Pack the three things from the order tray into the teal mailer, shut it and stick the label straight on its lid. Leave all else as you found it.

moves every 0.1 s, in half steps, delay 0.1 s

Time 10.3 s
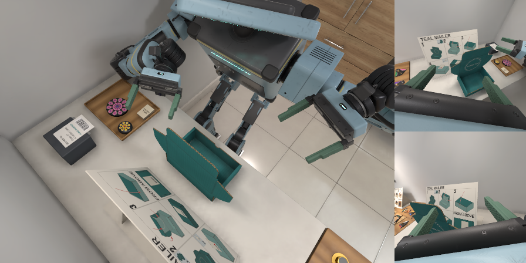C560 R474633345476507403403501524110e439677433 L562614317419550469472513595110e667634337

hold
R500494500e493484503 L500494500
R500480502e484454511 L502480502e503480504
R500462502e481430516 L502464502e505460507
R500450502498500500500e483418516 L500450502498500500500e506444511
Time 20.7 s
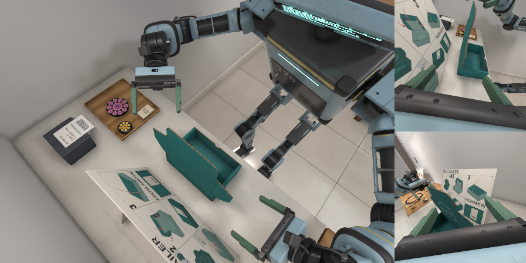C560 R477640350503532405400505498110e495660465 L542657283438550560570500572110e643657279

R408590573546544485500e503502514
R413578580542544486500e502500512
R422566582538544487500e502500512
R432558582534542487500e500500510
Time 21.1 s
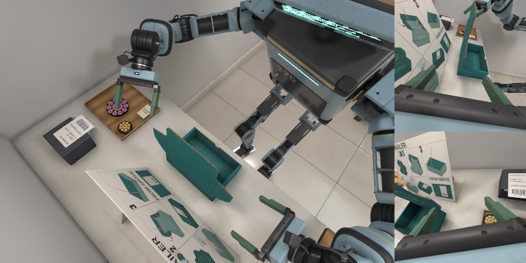C560 R457659366481563425406511532110e495660469 L542657283438550560570500572110e643657279

R442550580531540490500e502502510
R452540578527538493500e502500508
R461530571523536494500e502500508
R467526561519532494500e501500504
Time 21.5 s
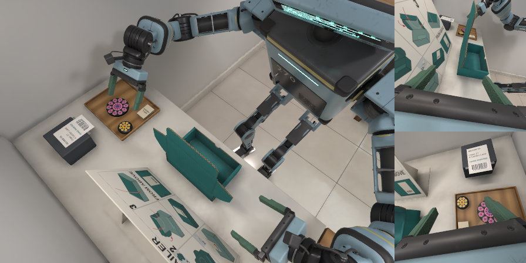C560 R444670384467580450422507562110e495660471 L542657283438550560570500572110e643657279

R473520552515526495500e501500504
R481514540511520496500e501500504
R488510531509514496500e500500502
R493504518506508499500
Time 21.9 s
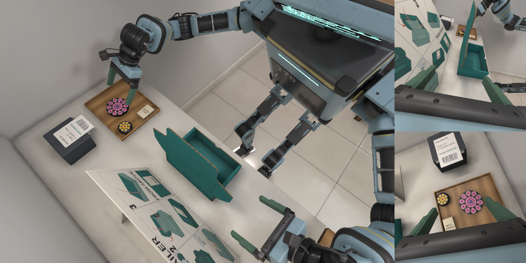C560 R438675396462586467436502577110e496660472 L542657283438550561570500572110e643657279

R497502507
hold
R500500500500500500500
hold
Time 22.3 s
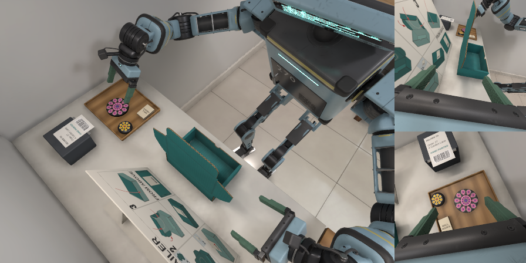C560 R437676398461587470439500579110e496660472 L542657283438550560570500572110e643657279

R500500500500500500496 L500500500500500500460
R496512501500504500500 L500500500500500500460
R488532500500506500500 L500500500500500500460
R480556500498510500500 L500500500500500500460
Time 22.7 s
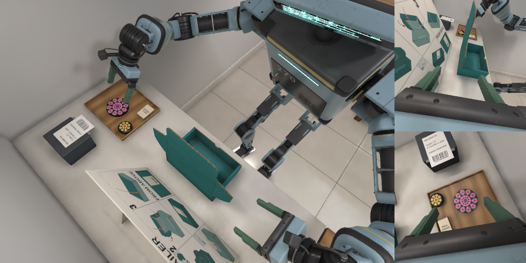C560 R436677399461587471441500580106e496660472 L542657283438550560570500572080e643657279

R474574501498512502500 L500500500500500500460
R475574499500510502500 L500500500500500500471
R483560495
R491548494
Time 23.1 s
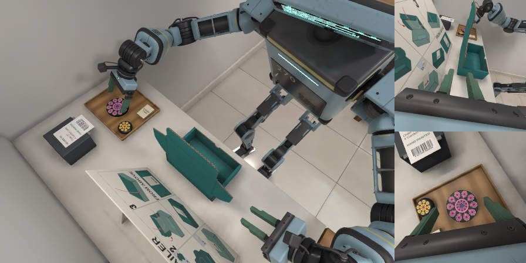C560 R431692398458587474447500585106e498665472 L542657283438550560570500572030e643657279

R495538495
R498526498
hold
hold
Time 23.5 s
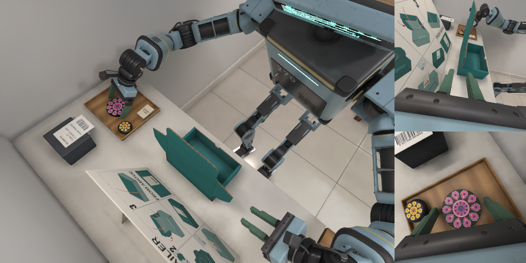C560 R430699398458587474447500585106e499668471 L542657283438550560570500572030e643657279

R500498500498500500472
hold
R500500500500500500500
hold
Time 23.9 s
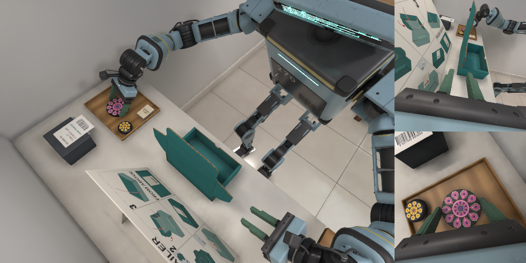C560 R430699398458587473447500585089e499668471 L542657283438550560570500572030e643657279

R500500500
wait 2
R505478503
R511454504
R524430499500498500500
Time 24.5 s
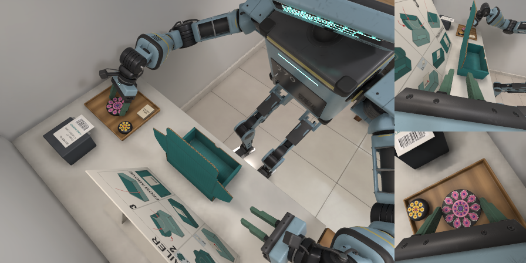C560 R431696398458587473447500585088e499668471 L542657283438550561570500572030e643657279

R542422488500496500500
R561434470500492500500
R576460453500488500500
R585476443498486500500
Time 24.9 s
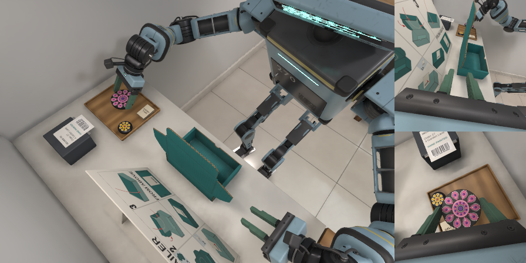C560 R441682394459587472443500582088e497664472 L542657283438550561570500572030e643657279

R588482438498486500500
R588484438500486500500
R588484438500486500500
R588486440498488500500
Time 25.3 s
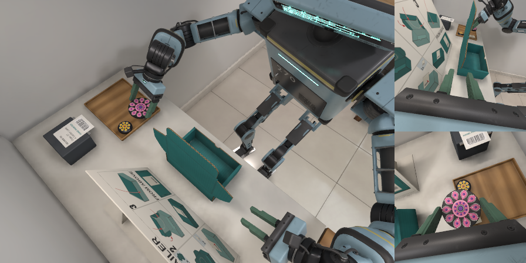C560 R460678380461586467435500576088e497665466 L542657283438550561570500572030e643657279

R586484441498488500500
R586484441500486500500
R586484441500486500500e498488447
R586486439498486500500e498484445
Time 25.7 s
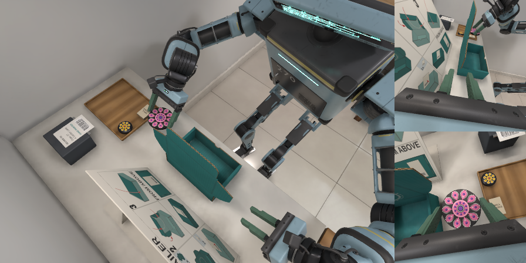C560 R479674367464586463428500569088e497667454 L542657283438550560570500572030e643657279

R588488436500486500500e497480443
R588494436502486500500e500476439
R583496435500486500500
R583500433502484498500e512482433
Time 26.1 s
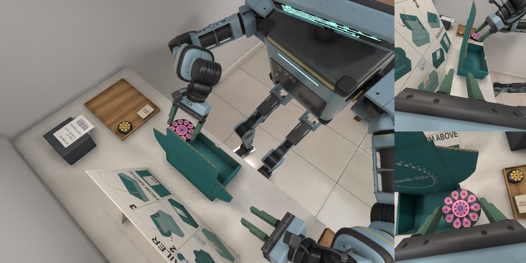C560 R498672353468585459421499561088e497662442 L542657283438550560570500572030e643657279

R581504432504484497500e512474433
R578506430504484499500e521480429
R577508432502484498500e529492429
R563506445502488498500
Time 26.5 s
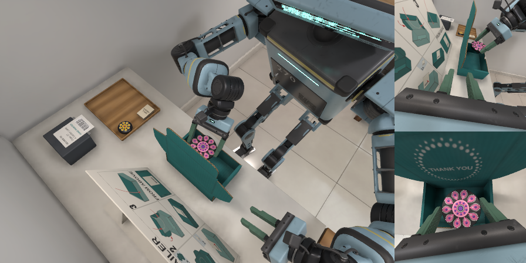C560 R515673338474587458414499551088e501658426 L542657283438550560570500572030e643657279

R545504461502492498500
R523502479
R507502495500498500500
R500500500
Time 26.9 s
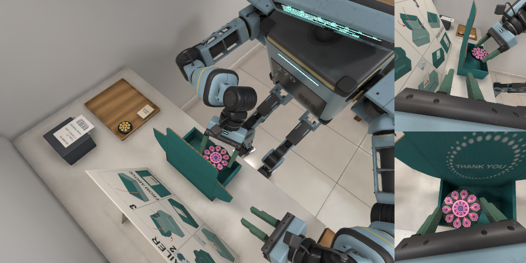C560 R524674330477588457412500547088e505657416 L542657283438550561570500572030e643657279

hold
R498502500
R495520497502500500500
R492544491506500497500
R487568484509500494500
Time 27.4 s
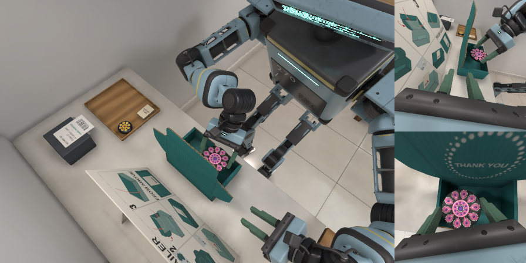C560 R523677330478588458412500547088e506658417 L542657283438550560570500572030e643657279

R484584483511500494500
R487578486507502497500
R490560490504502497500
R495546493
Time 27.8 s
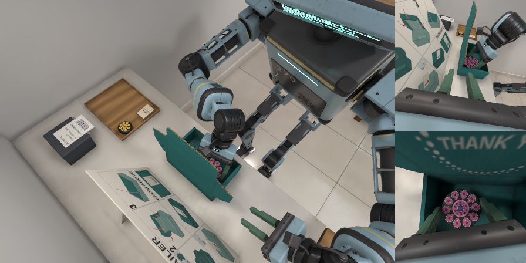C560 R520694327481592465412500547088e508663416 L542657283438550560570500572030e643657279

R497536496502500500510
R498522498502500500509
R498508500500500500500
R500500500
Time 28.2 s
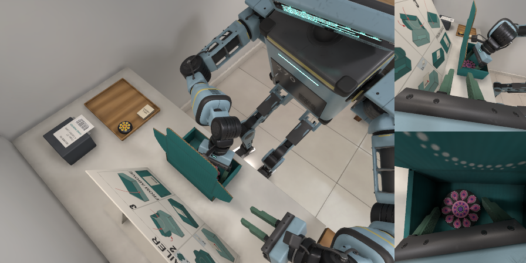C560 R519700326482592466412500548097e510666416 L542657283438550560570500572030e643657279

hold
hold
R502478502
R503452504
R505426505
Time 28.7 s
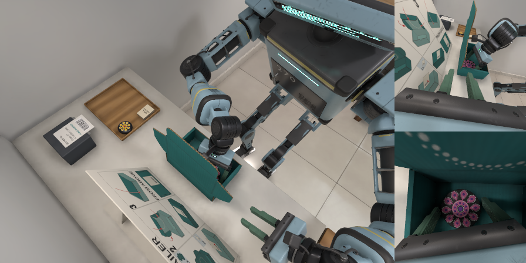C560 R520699326482592466412500547097e509666416 L542657283438550560570500572030e643657279

R506410509500498500473
R498410521500492500500
R484424534498484500500
R469456549496476501500
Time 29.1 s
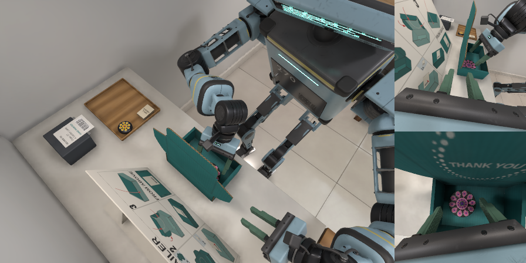C560 R520681329482592465411500545079e506658415 L542657283438550561570500572030e643657279

R456486559494468501500
R451500564494466501500
R451502564494466499500
R453504564494464499500
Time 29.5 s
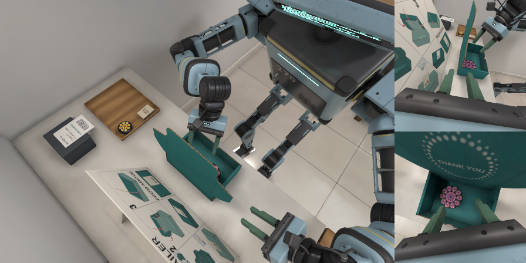C560 R512675341490590458403501525070e498657431 L542657283438550561570500572030e643657279

R453502562494464501500
R453502564494466501500
R451502564494466499500
R449504565494466499500
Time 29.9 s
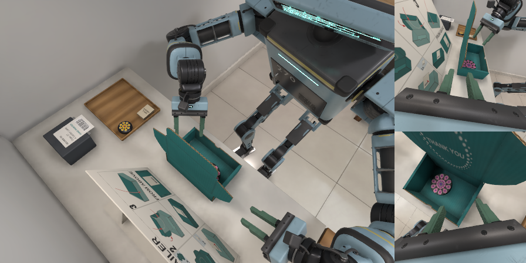C560 R502675355502588452400501498070e494659450 L542657283438550560570500572030e643657279

R447506563496466501500
R445508562496464503500
R442512560498464502500
R438514559500464502500
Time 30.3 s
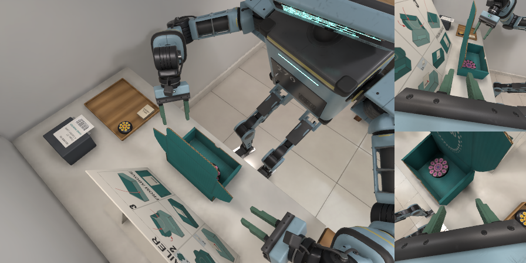C560 R490676369515586451404500472070e494658465 L542657283438550560570500572030e643657279

R433516556500464502500
R431520554503466504500
R429524552505466505500
R426524551505464505500
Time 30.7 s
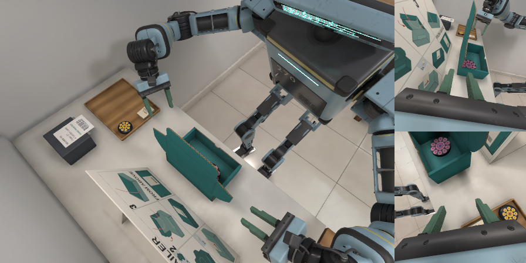C560 R476680382527586457415500447070e494657470 L542657283438550560570500572030e643657279

R427522546505466505500
R438520540505472505500
R455516529505478503500
R476508515
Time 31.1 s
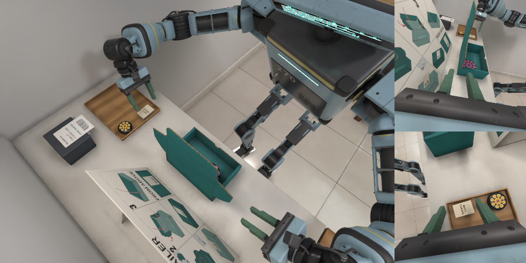C560 R461685392534588467431500428070e493653465 L542657283438550560570500572030e643657279

R493502505502496502500
R498500500
hold
hold
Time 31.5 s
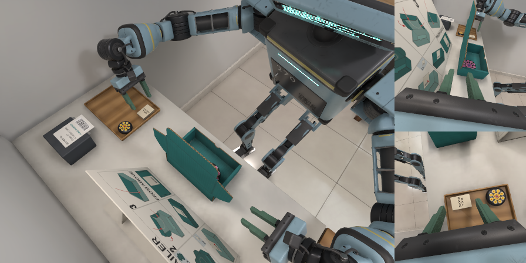C560 R458686394535589470435500424070e492652463 L542657283438550560570500572030e643657279

R507516495
R512532490
R512542488500498500500
R510544490
